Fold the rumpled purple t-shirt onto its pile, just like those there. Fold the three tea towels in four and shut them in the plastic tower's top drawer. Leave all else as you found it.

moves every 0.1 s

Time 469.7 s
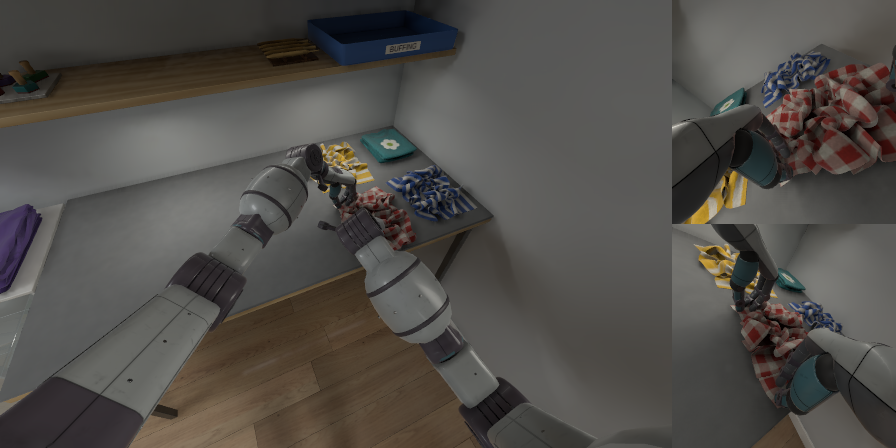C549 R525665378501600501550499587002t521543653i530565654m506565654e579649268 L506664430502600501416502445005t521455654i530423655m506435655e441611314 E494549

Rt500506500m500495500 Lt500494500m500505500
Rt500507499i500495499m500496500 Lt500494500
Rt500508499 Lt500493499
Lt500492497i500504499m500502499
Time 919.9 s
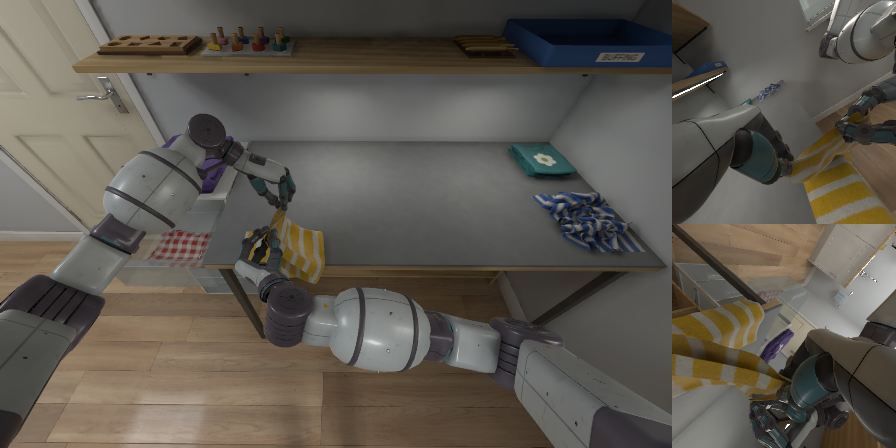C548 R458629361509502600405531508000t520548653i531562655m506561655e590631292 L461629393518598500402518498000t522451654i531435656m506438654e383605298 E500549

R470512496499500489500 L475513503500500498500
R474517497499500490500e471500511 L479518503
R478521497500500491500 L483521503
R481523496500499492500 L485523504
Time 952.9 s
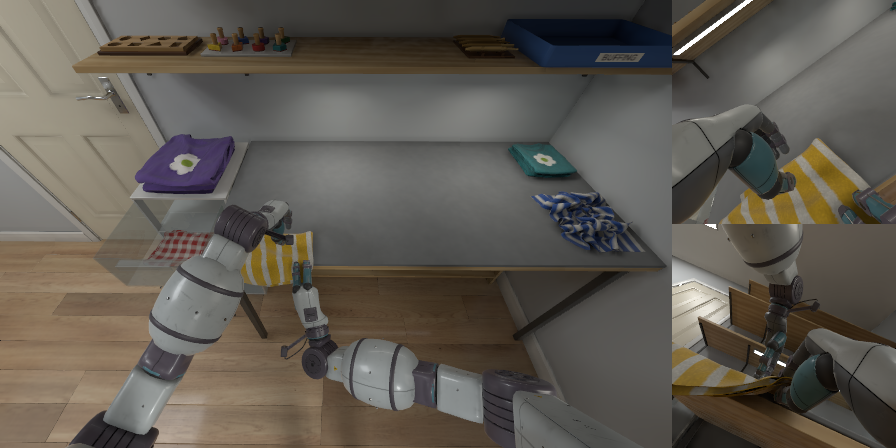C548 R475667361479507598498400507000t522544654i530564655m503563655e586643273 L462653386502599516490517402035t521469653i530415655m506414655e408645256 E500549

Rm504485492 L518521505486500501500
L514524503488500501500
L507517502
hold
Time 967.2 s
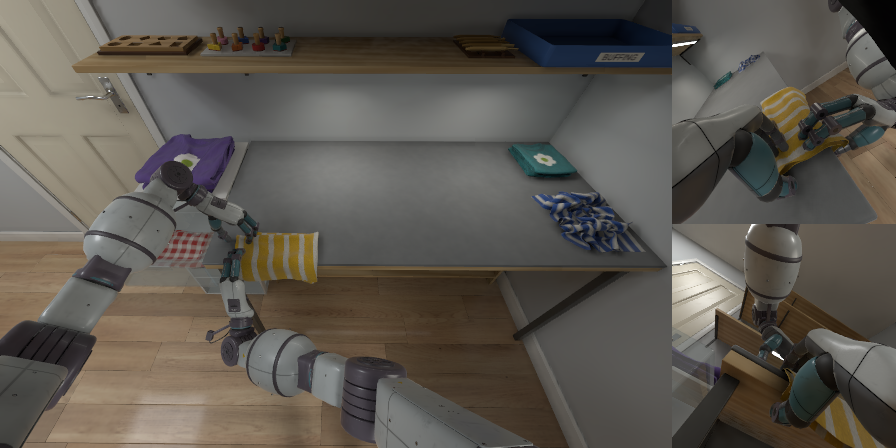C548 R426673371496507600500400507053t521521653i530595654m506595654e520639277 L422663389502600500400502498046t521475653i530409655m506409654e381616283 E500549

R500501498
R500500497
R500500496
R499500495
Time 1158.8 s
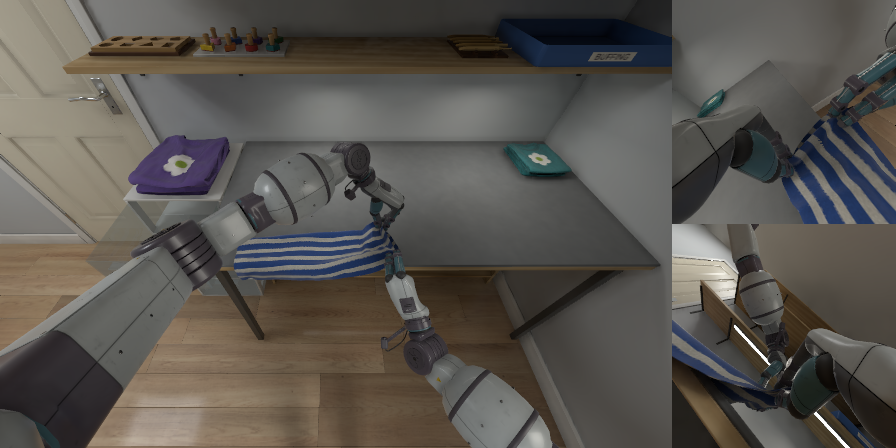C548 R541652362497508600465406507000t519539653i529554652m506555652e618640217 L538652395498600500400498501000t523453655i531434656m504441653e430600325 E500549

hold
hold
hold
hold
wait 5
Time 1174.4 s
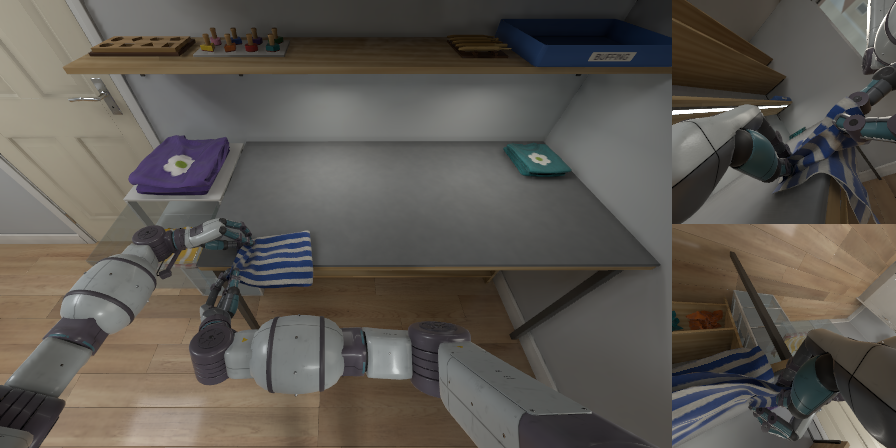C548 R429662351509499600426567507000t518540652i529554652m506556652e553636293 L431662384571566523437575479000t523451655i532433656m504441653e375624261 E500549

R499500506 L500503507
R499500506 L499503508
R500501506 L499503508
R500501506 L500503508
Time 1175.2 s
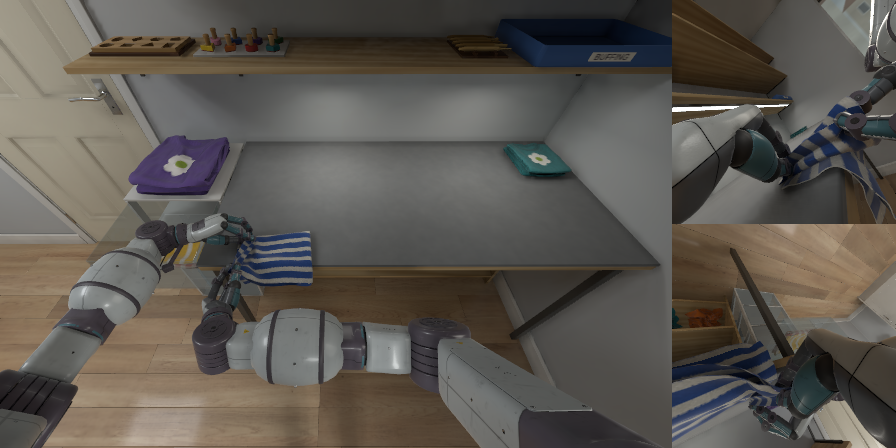C548 R429661356509499600426567507000t518540652i529554652m506557652e552635295 L430662389571566524438575479000t523451655i532433656m504442653e378623266 E500549

R499501506 L500502508
R499501505 L500502508500500500500
R500500505 L500502507
R500500504 L500502507
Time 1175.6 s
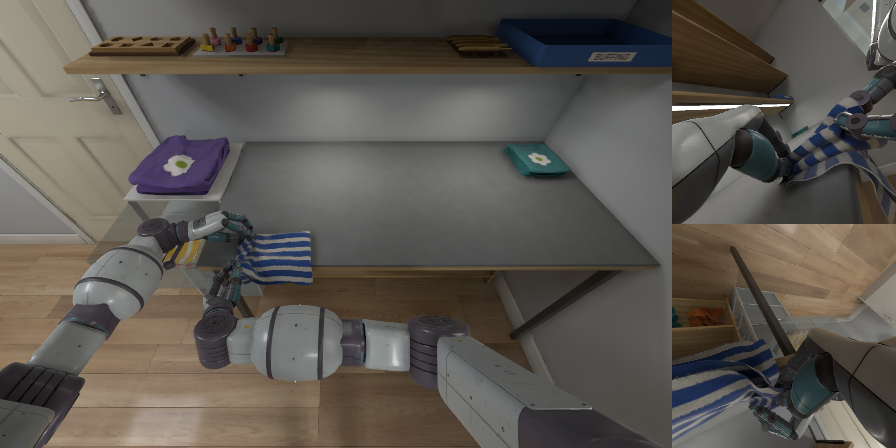C548 R428662358509499600426567507000t518540652i529554652m506557652e552634296 L430662391572566524438575479000t523451655i532433656m504442653e379623269 E500549

R500500503 Le500497505
Li496532485
hold
L501502501
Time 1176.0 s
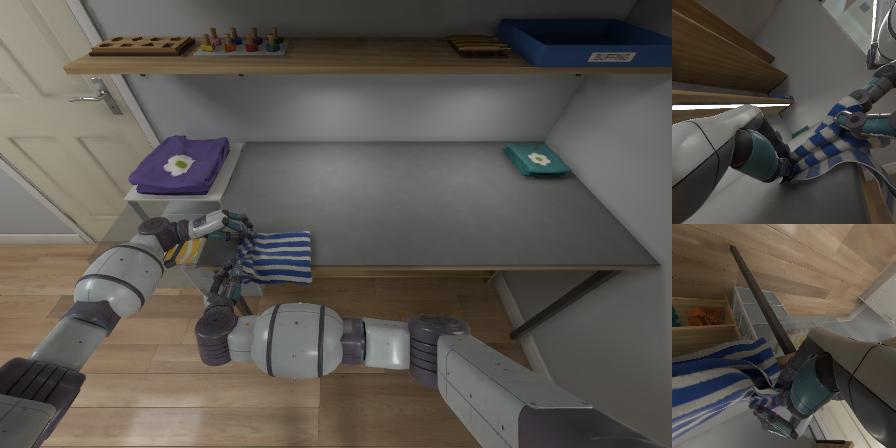C548 R428662359509499600426567507000t518540652i529554652m506557652e552634296 L430662392572566524438575479000t523451655i531433656m504441653e379622270 E500549

hold
hold
hold
hold
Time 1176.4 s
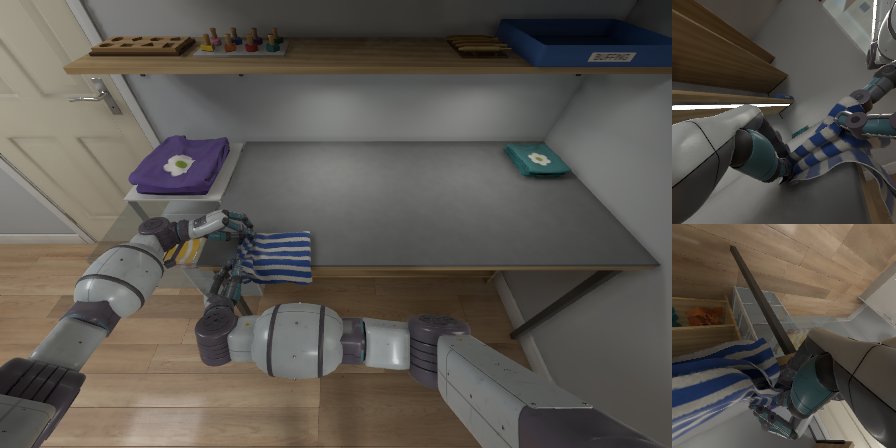C548 R429662359509499600426567507000t518540652i529554652m506557652e552634296 L430662392572566524438575479000t523451655i531433656m504441653e379622270 E500549

hold
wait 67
R503492499500500502500 L504492501500501502500
R506483499500500504500 L508483501499502504500
R508478500500500505500e512497505 L510476502499502504500
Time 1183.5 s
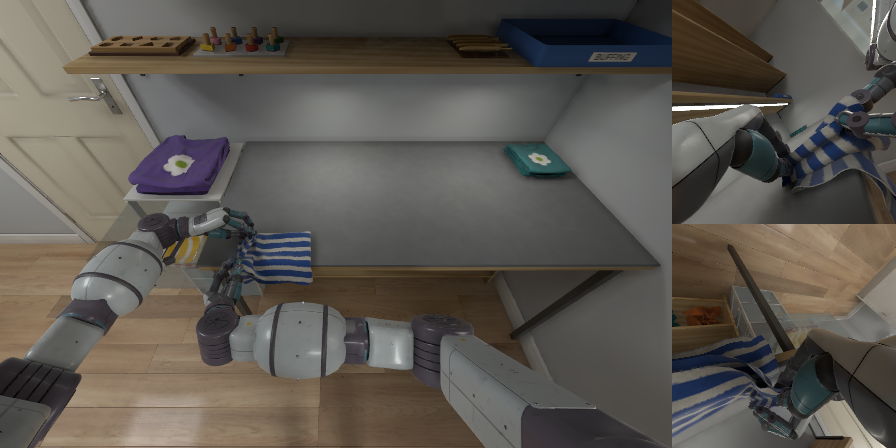C549 R430658359509500600424565507000t518540652i529554652m506557652e555634296 L432659392570568522435573479000t523451655i531433656m504442653e378621270 E500549

R508478499500500505500e511497506 L510477501499502504500
R509479499500500504500 L510477500499502504500
R510478500500500504500 L511477500499502504500
R512477500501500506500 L512477501499502505500
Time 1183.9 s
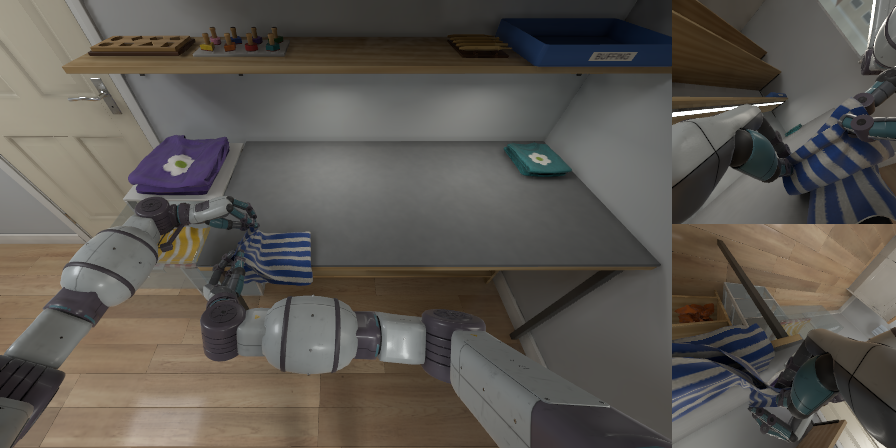C548 R434649359509501600420560506000t518540652i529554652m506557652e560633298 L436649392566573519430569480000t523451655i531433656m504442653e373617270 E500549

R514477499501500508500 L515477501499503506500e490485508
R516477499500500509500 L516477501499503506500
R517477500500500510500 L516477501499503506500
R517477500501501510500 L518478500498503506500
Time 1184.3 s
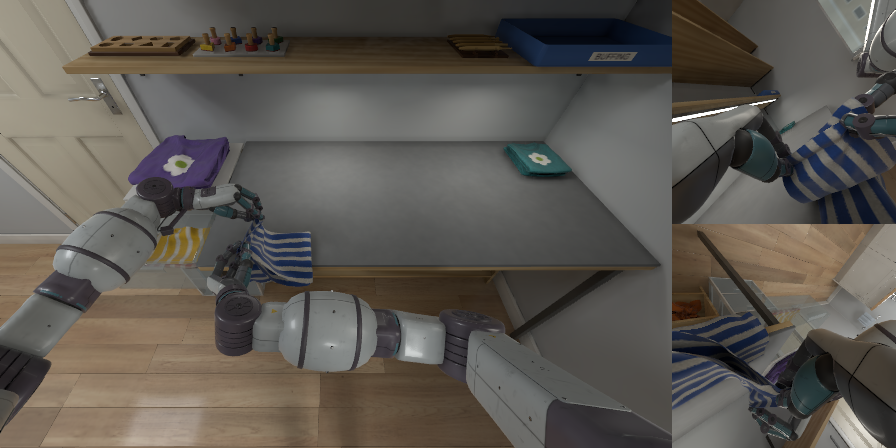C548 R440639359508503600413549506000t518540652i529554652m506557652e568632297 L442639392560579515423562482000t523451655i531433656m504442653e369611274 E500549

R518476500501501509500e521498498 L517477500498503507500
R518476499501500509500e521496498 L517477501499502507500
R518476500501500509500e521497497 L517477501499502506500
R517477500500500510500e520499495 L517477501498503506500
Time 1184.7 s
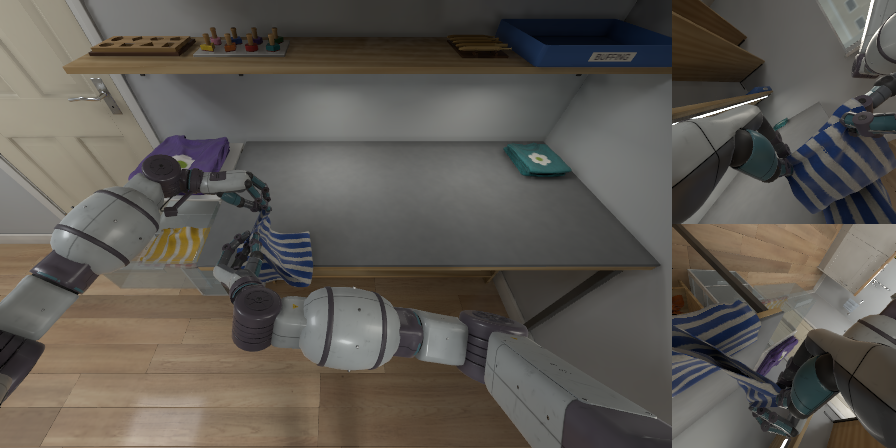C548 R448629359508503600407536507000t518540652i529554652m506557652e577632296 L449630392552585511417553483000t523451655i531433656m504442653e368605279 E500549

R517476500500500510500e519499495 L517477501498503506500
R517475500501500509500e518498496 L516475501499502506500
R516476500501500509500e517499495 L516476500500502505500
R516475500501500509500e516499495 L514475501500502504500
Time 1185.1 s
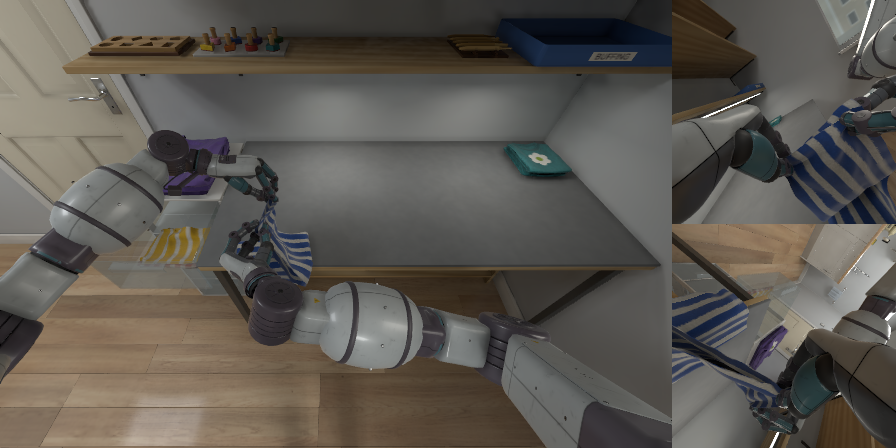C549 R455618359507505600403523506000t518540652i529554652m506557652e585631294 L456620392545589508412546485000t523451655i531433656m504442653e368599286 E500549

R516475500500501509500e515498495 L514475501499501503500
R516475500500501509500e515498495 L514475501499501503500
R516475500501500510500e515498495 L515475501500502504500
R516475500501500510500 L515476501500502504500
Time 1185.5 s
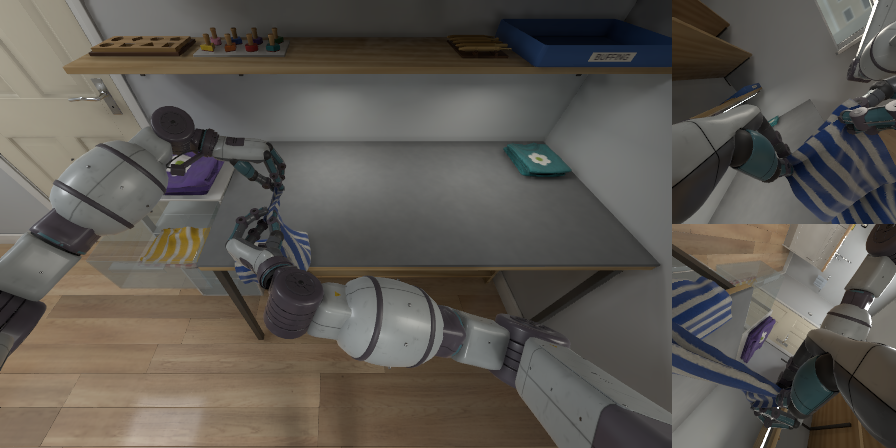C548 R462608359507506600401509507000t518540652i529554652m506557652e592630293 L462609393540591506410541487000t523451655i531433656m504442653e369594292 E500549

R515474501501500509500 L515475501499501504500
R513474500501500509500 L512475501499501504500
R510477500500500509500 L508477501500501504500
R505486500500500506500 L504486501500501502500
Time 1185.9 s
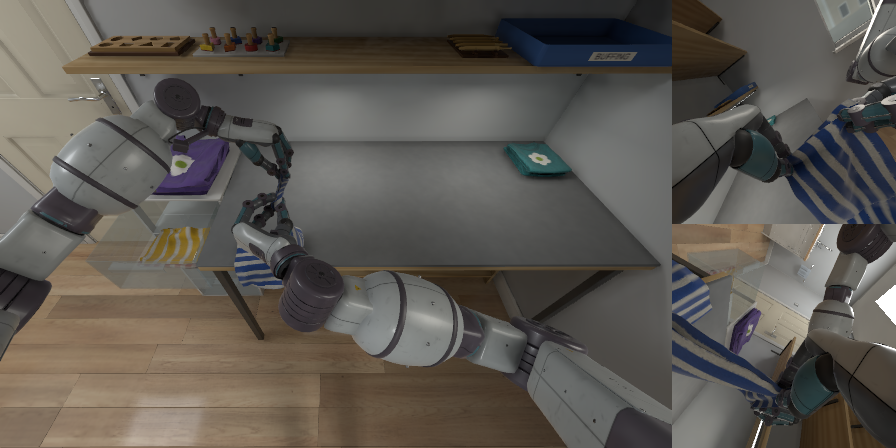C548 R467597359506507600400495506000t518540652i529554652m506557652e596629291 L467599393535594505407535488000t523451655i531433656m504442653e371589298 E500549

R501495500 L501494500
hold
hold
hold
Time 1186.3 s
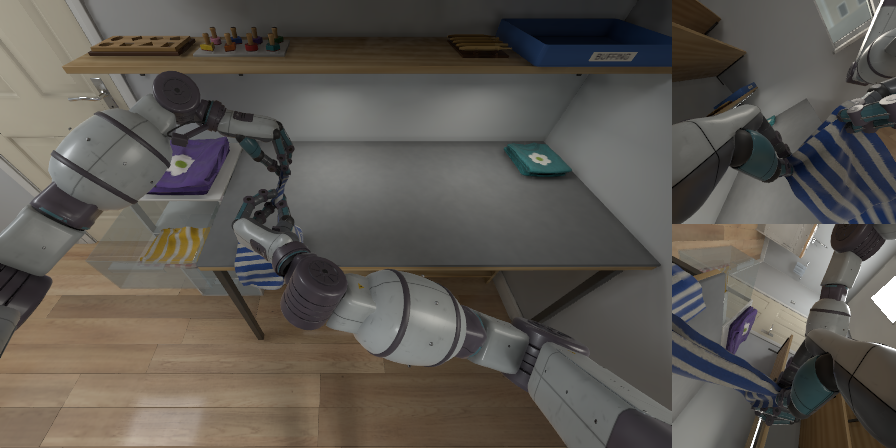C549 R468596359506507600400493506000t518540652i529554652m506557652e596629291 L467597393534594504407535488000t523451655i531433656m504442653e371589299 E500549

R497489500 L497490501
R494478500 L493479501500500499500e496489502
R489472501 L488473502500500498500e494486501
R486474501 L485475502500500498500
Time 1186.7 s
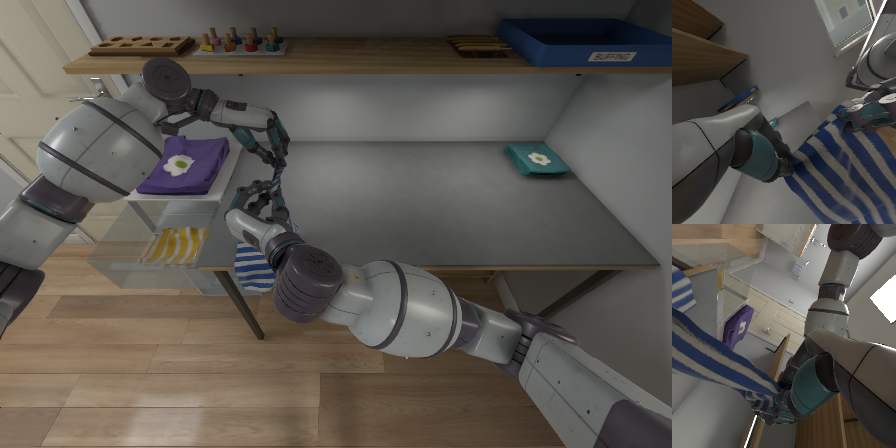C548 R465589360506506600400493506000t518540652i529554652m506557652e592627296 L465590393536593504407536488000t523451655i531433656m504442653e369585299 E500549

R485475501e477493522 L485475502500500498500
R485474501e477491522 L485474502
R485474501e476491520 L486476501500500499500
R485474500e475491518 L485474501501500498500
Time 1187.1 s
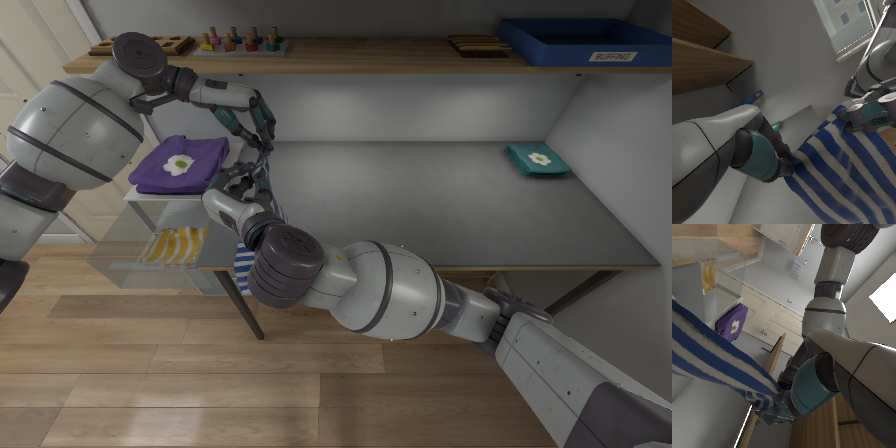C549 R459577360506507600400493506000t518540652i529554652m506557652e582623304 L458579394538592505408538488000t523451655i531433656m504442653e367581299 E500549

R484477499e475491516 L483478500
R482479499e474492515 L482480501500500499500
R481480500e474491514 L481480501500500499500
R482482500 L481481501500500498500
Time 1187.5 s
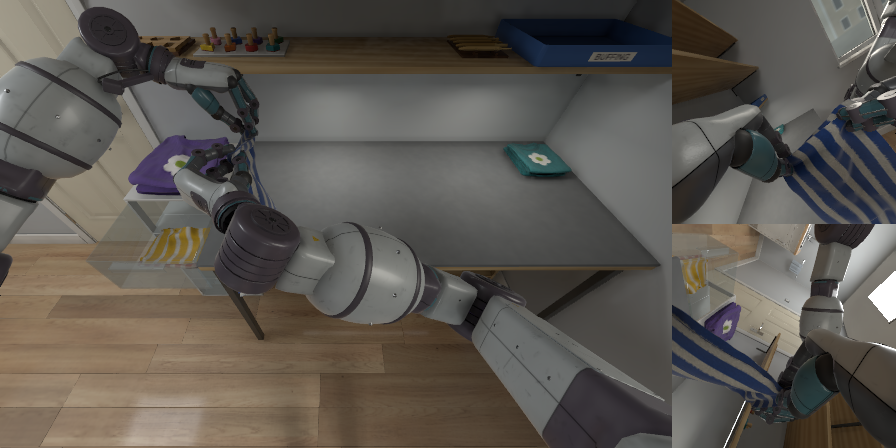C548 R451568360506507600400493506000t518540652i529554652m506557652e571620311 L451570394540592505409540489000t523451655i531433656m504442653e365577299 E500549

R482480500 L481481501
R481481499 L482483500500500499500
R481481499 L482482500500500499500
R481482500 L481481501500500499500
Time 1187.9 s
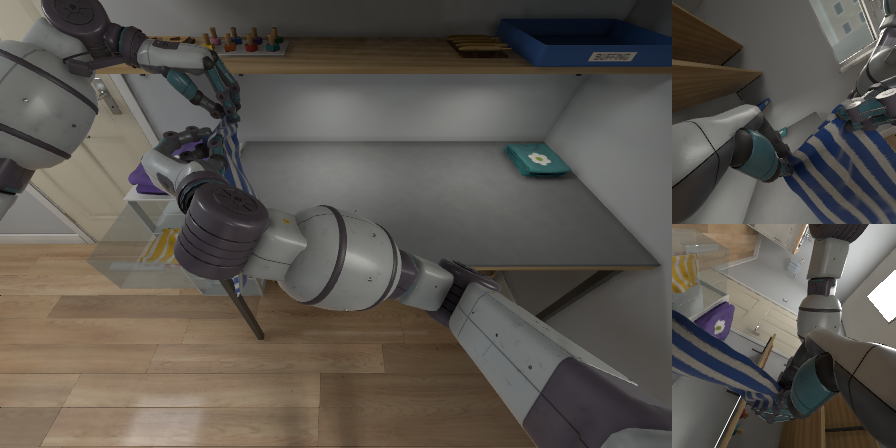C548 R444560360506507600400493507000t518540652i529554652m506557652e560616316 L443562394542591506410542489000t523451655i531433656m504442653e363574298 E500549

R481481500 L481482501500500499500
R482481500 L481482501500500499500
R482482499 L481483500500500499500
R481482499e477485511 L481482500500500498500e495489499
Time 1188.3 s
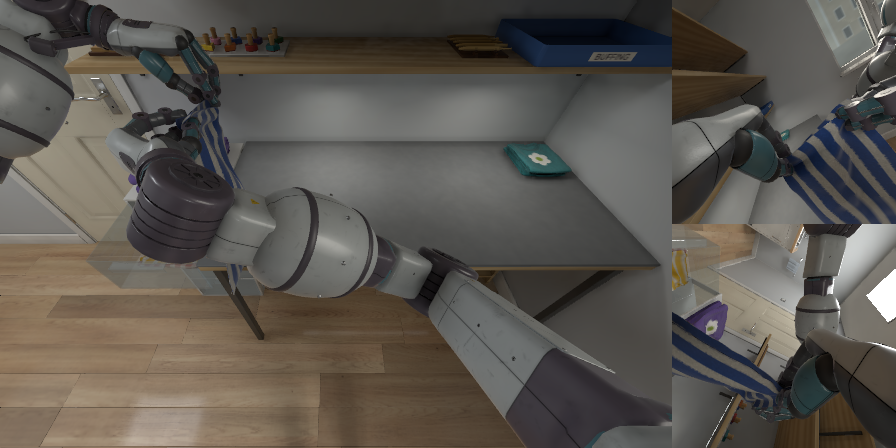C549 R436552360506507600400493507000t518540652i529554652m506557652e549611320 L435554394544590506411544489000t523451655i531433656m504442653e361571298 E500549

R481483499e482476516 L481482500
R481483499e487468521 L481483501500500499500
R481483500e489463522 L481483501500500498500
R481483500e489462521 L481484501
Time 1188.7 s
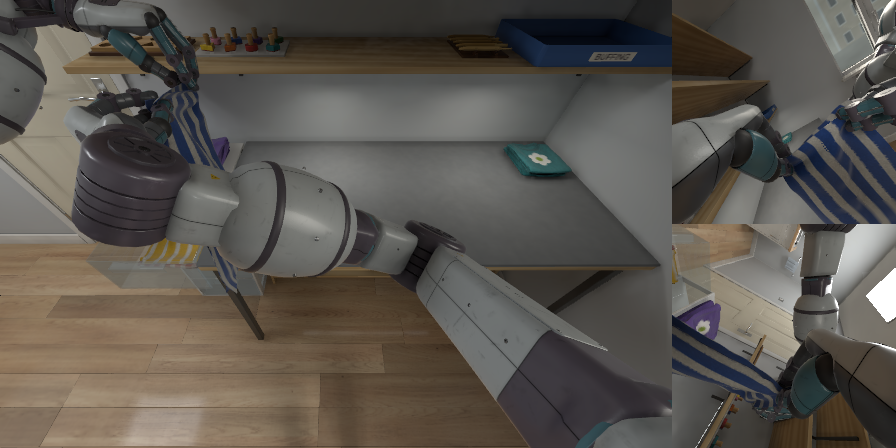C548 R427545360506507600400493507000t518540652i529554652m506557652e543599328 L427547394546589506412547489000t523451655i531433656m504442653e359566298 E500549

R481482500e489460520 L481483501500500499500
R483483499500500500500e490462517 L482484500500500499500
R489490499e494476510 L489490500500500499500
hold
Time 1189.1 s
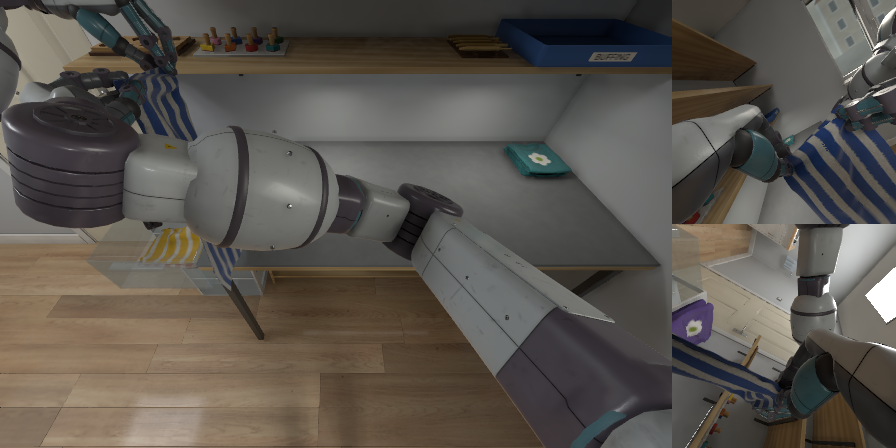C548 R421538360507506600400493507000t518540652i529554652m506557652e539584334 L420540394548588506413548489000t523451655i531433656m504442653e359563298 E500549

L501501501
R502499500
hold
hold
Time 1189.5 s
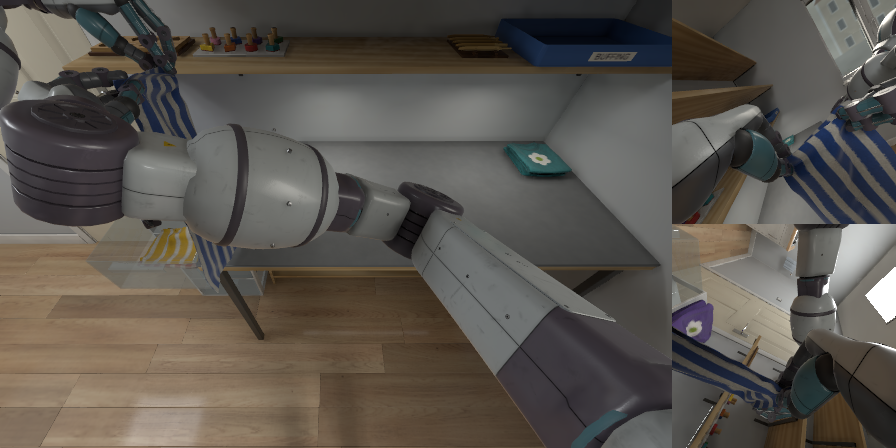C549 R421538360506507600400493507000t518540652i529554652m506557652e539584334 L420540394548588506413548489000t523451655i531433656m504442653e359563298 E500549

hold
hold
hold
hold
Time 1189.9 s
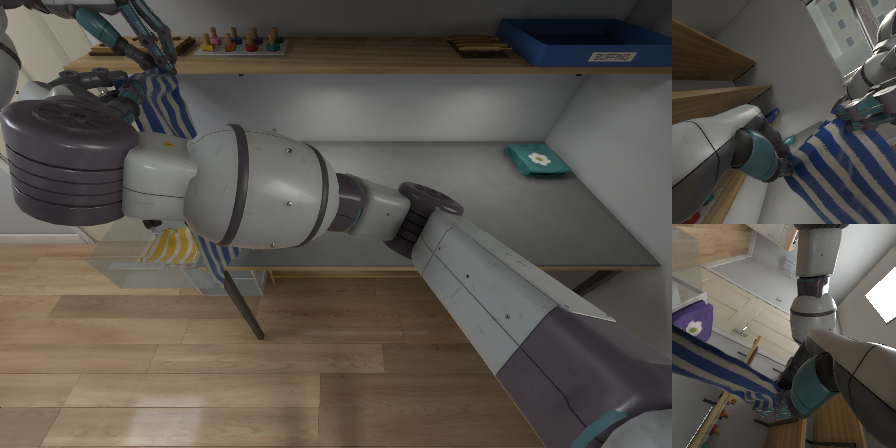C548 R421538360506507600400493507000t518540652i529554652m506557652e539584334 L420540394548588506413548489000t523451655i531433656m504442653e359563298 E500549

hold
hold
hold
hold
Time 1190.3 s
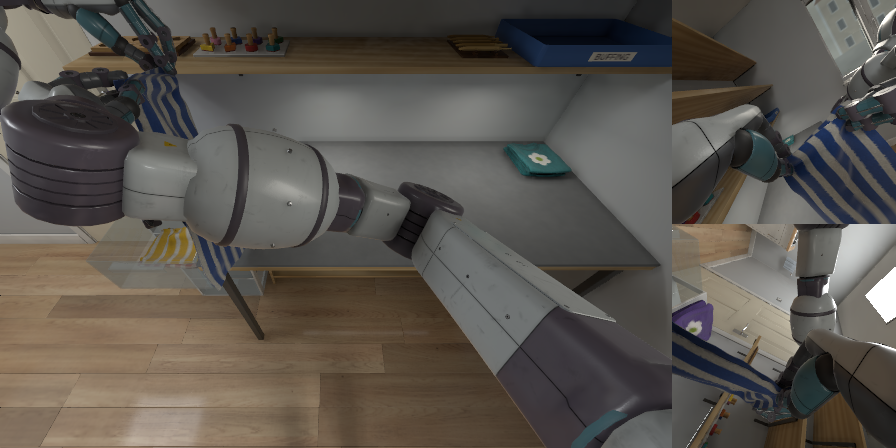C548 R421538360506507600400493507000t518540652i529554652m506557652e539584334 L420540394548588506413548489000t523451655i531433656m504442653e359563298 E500549

hold
hold
hold
hold
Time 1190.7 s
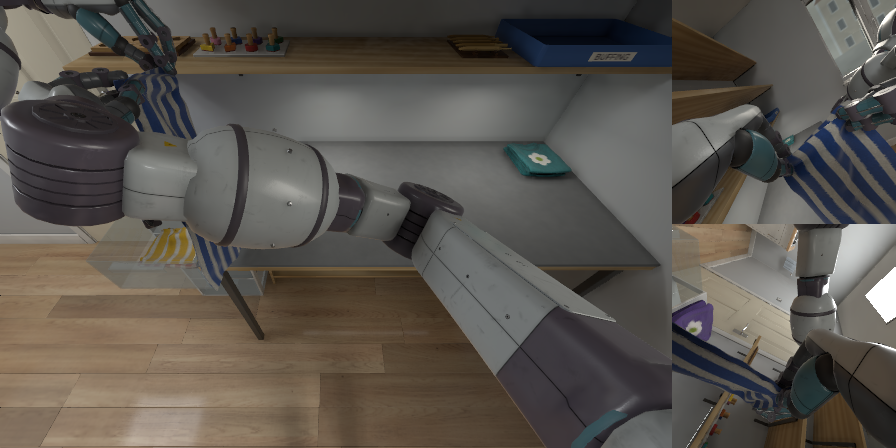C548 R421539360506507600400493507000t518540652i529554652m506557652e539584334 L420540394548588506413548489000t523451655i531433656m504442653e359563298 E500549

hold
hold
hold
hold
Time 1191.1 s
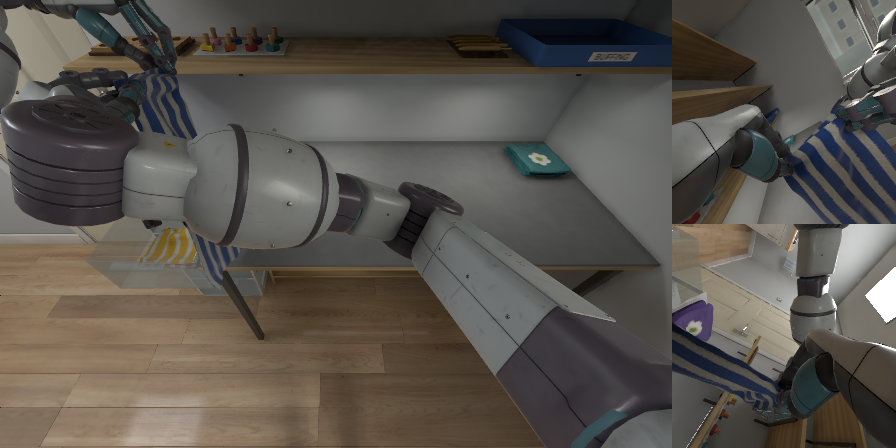C548 R421539360506507600400493507000t518540652i529554652m506557652e539584334 L420540394548588506413548489000t523451655i531433656m504442653e359563298 E500549

hold
hold
hold
hold
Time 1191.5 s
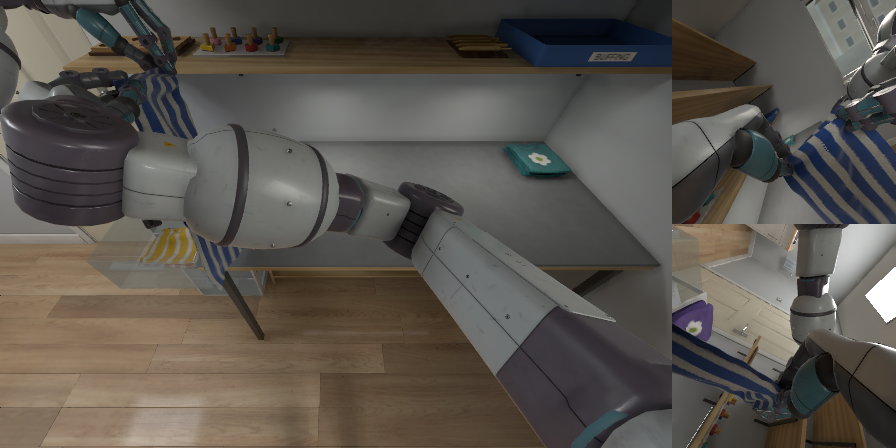C548 R421539360506507600400493507000t518540652i529554652m506557652e539584334 L420540394548588506413548489000t523451655i531433656m504442653e359563298 E500549

hold
hold
hold
hold
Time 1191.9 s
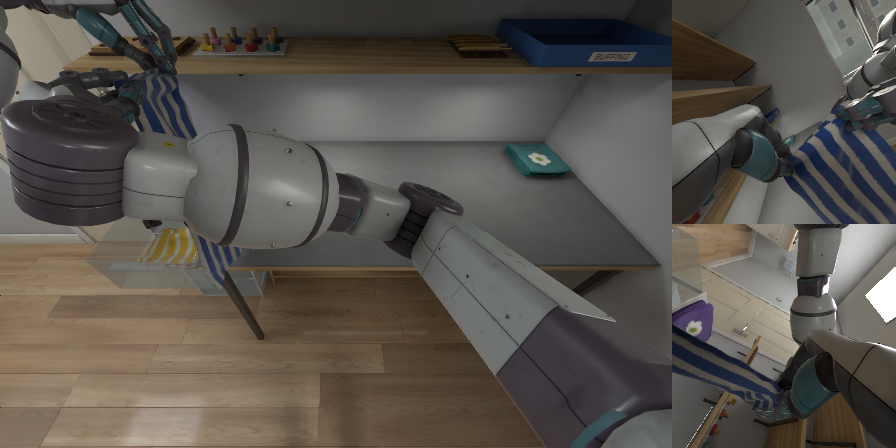C548 R421539360506507600400493507000t518540652i529554652m506557652e539584334 L420540394548588506413548489000t523451655i531433656m504442653e359563298 E500549

hold
hold
hold
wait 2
R499500499e501494503 L499500500
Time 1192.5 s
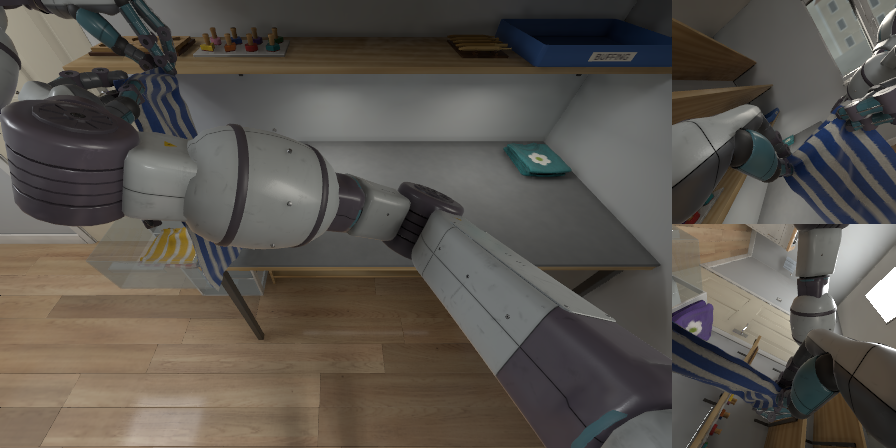C548 R421539360506507600400493507000t518540652i529554652m506557652e539584334 L420540394548588506413548489000t523451655i531433656m504442653e359563298 E500549

R498501499e503489505 L498499500
R498501500e503486506 L498498500
R498502500e503486506 L498498500
R498501500e503486506 L498499501
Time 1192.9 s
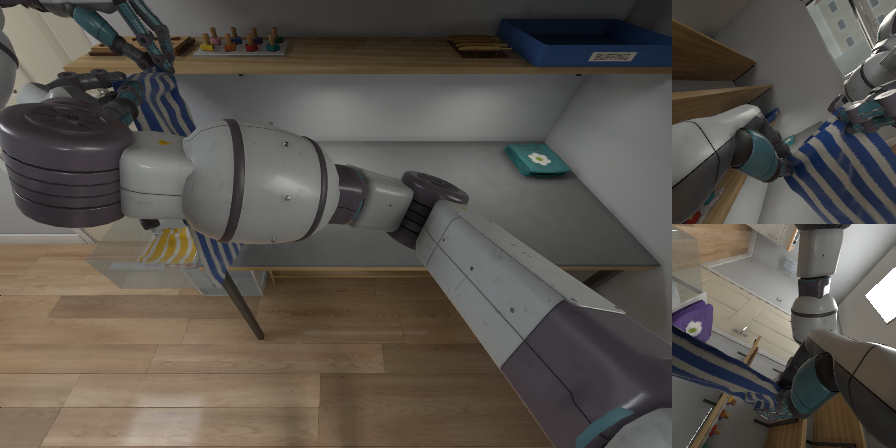C548 R420539360506506600400493507000t518540652i529555652m506557652e540579337 L419540393548588506413548489000t523451655i531433656m504442653e359563298 E500549

R498501500e503486505 L498498501
R499501500e503486505
R499502499e504487505 L499499499
R499502499e503487505 L498499500
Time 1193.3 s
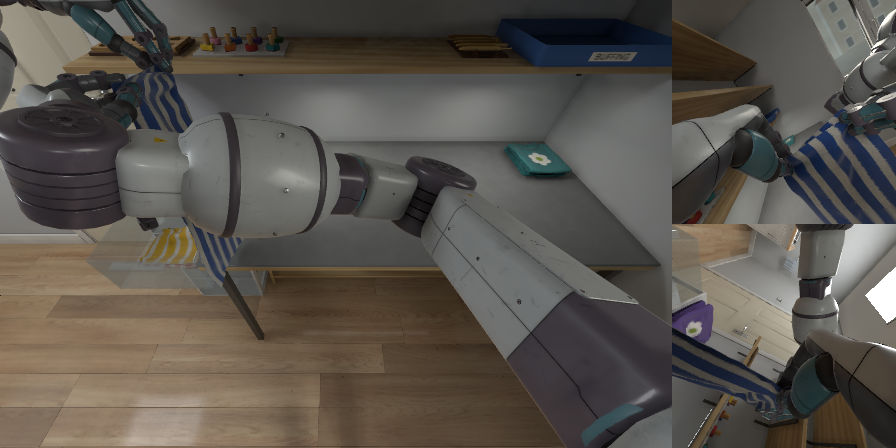C548 R419540360506506600400493507000t518540652i529555652m506557652e542573339 L419539394548588506413548489000t523451655i531433656m504442653e359562298 E500549

R498501500e503486504
R498502500e503486504 L499500500
R498502499e502487504 L499500500
Re501493502 L499500500
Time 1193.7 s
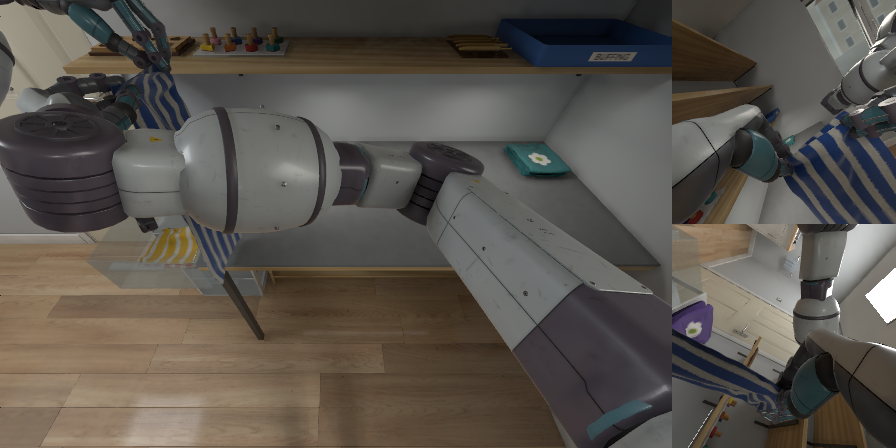C548 R418540360506506600400493507000t518540652i529555652m506557652e543568341 L418539394548588506413548489000t523451655i531433656m504442653e359562298 E500549

R500500500
hold
hold
hold
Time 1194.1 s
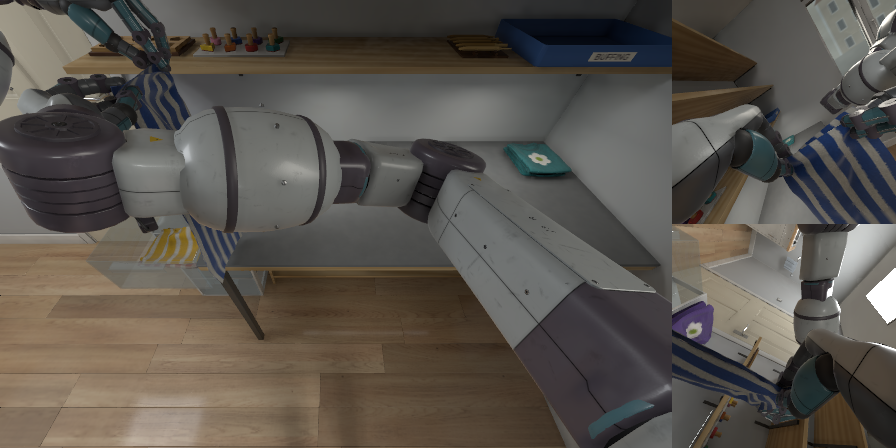C548 R418541360506507600400493507000t518540652i529555652m506557652e543567341 L418539394548588506413548489000t523451655i531433656m504442653e359562298 E500549

hold
hold
hold
hold
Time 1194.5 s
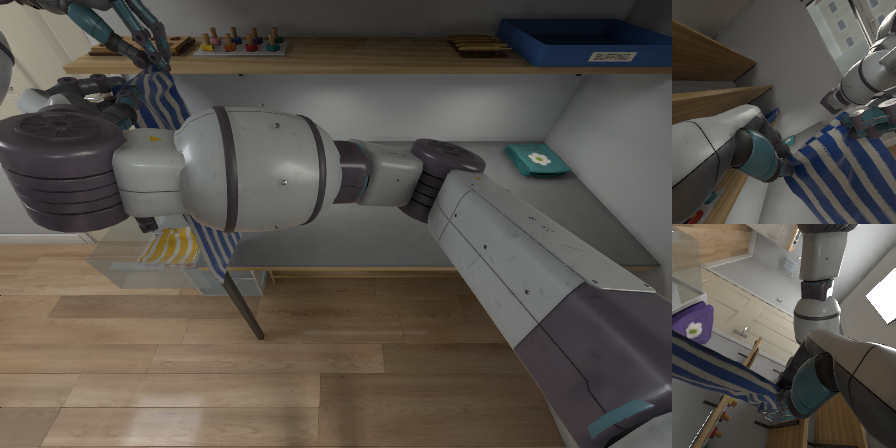C548 R418540360506507600400493507000t518540652i529555652m506557652e543567341 L418539394548588506413548489000t523451655i531433656m504442653e359562298 E500549

hold
hold
hold
hold
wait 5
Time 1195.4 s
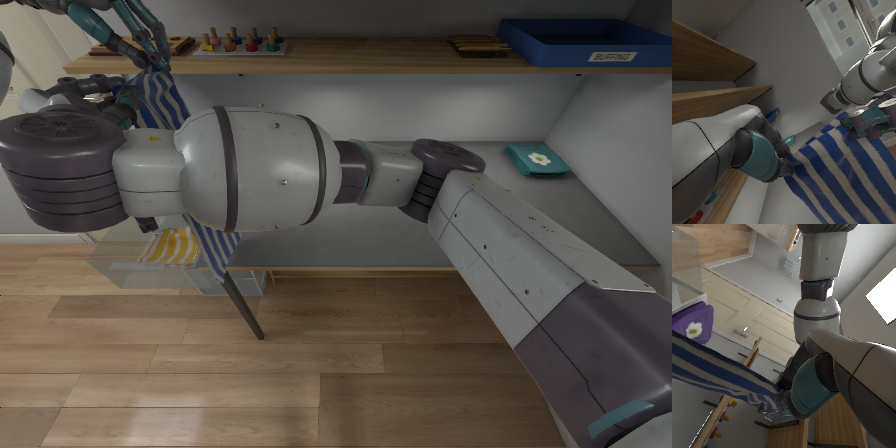C548 R418541360506507600400493507000t518540652i529555652m506557652e543567341 L418539394548588506413548489000t523451655i531433656m504442653e359562298 E500549

R501500502 L500500503
R502500505 L501501505
R502501507 L502501507
R502501507 L503501507
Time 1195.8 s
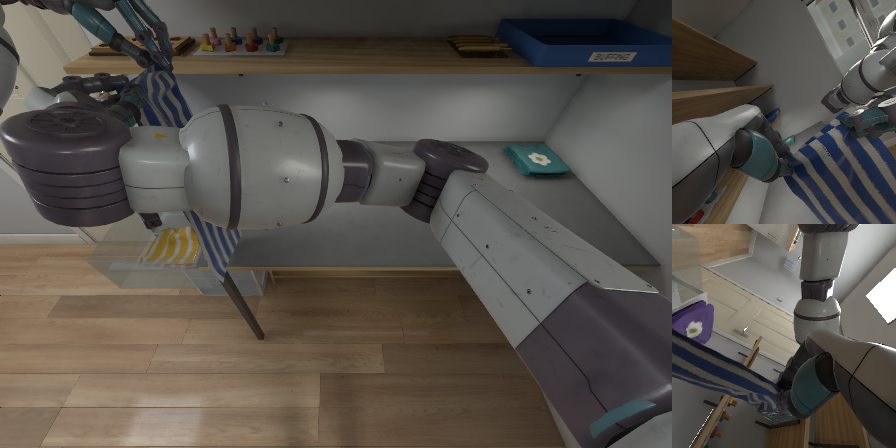C548 R419541362506507600400493507000t518540652i529555652m506557652e544567341 L418539396548588506413548489000t523451655i531433656m504442653e360562300 E500549

R503502506 L503502506
R504503505 L504503505
R505505503 L505505504
R507506502 L507506503
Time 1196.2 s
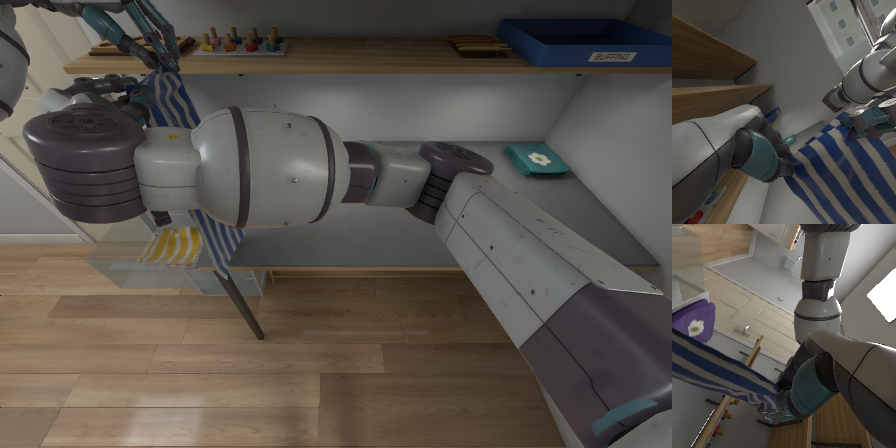C548 R421542364506507600400493507000t518540652i529555652m506557652e547568341 L420541398548588506413548489000t523451655i531433656m504442653e361562301 E500549

R509509501 L508509501
R510510501 L510510500
R511512500 L512511500
R513512499 L513511500500500501500
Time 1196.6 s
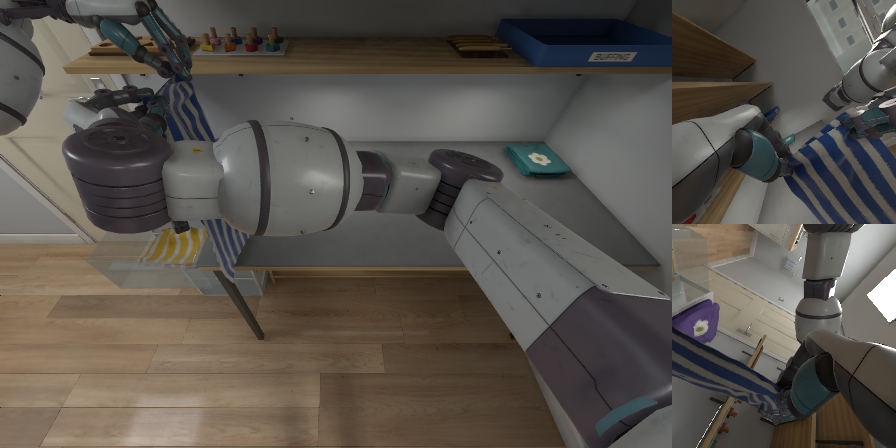C548 R425547364506507600400493507000t518540652i529555652m506557652e551571340 L425545398548588506413548489000t523451655i531433656m504442653e362565301 E500549

R514512499e516505499 L514513500500500502500
R515512499 L515513499500500502500
R515513499 L516513499500500502500
R515514499 L515513499
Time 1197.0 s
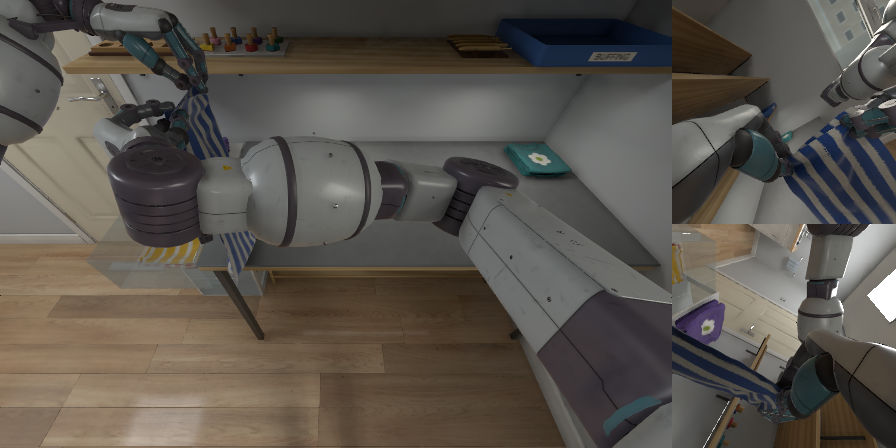C548 R431552364506506600400493506000t518540652i529555652m506557652e559574339 L431551398545589506411545489000t523451655i531433656m504442653e363568301 E500549

R515514499 L516514500500500501500
R517515500 L517515500500500502500e501504500
R519516499 L519516499
R521517499 L520516499500500502500
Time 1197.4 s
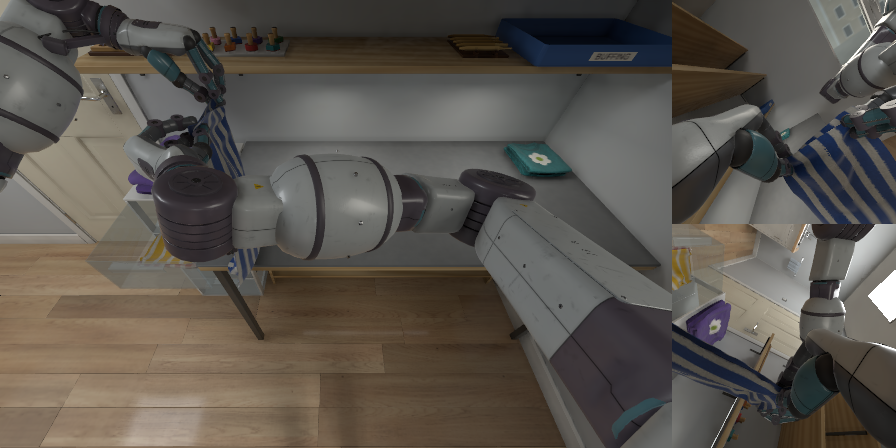C549 R439559364506506600400493507000t518540652i529555652m506557652e567579337 L438557397543590506410543489000t523451655i531433656m504442653e364570301 E500549

R521519499e525509493 L522519499499500502500
R522520499e526508492 L523519499500500502500
R523520499 L523520499500500502500
R523521499 L523521499500500502500
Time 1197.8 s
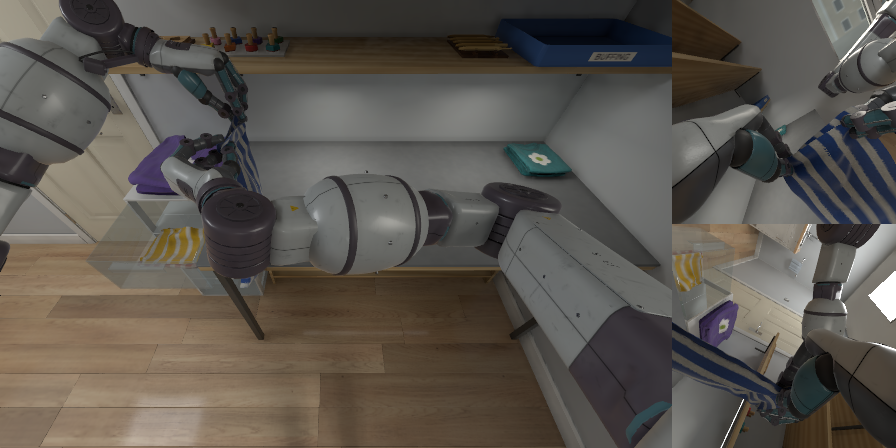C548 R448567364506506600400493507000t518540652i529555652m506557652e578583334 L448566397540592505409540489000t523451655i531433656m504442653e366574302 E500549

R523520499 L523520499500500502500
R523520499 L523520499500500502500
R523520499e527507489 L523519499500500502500
R522521499e527506488 L523520499499500502500
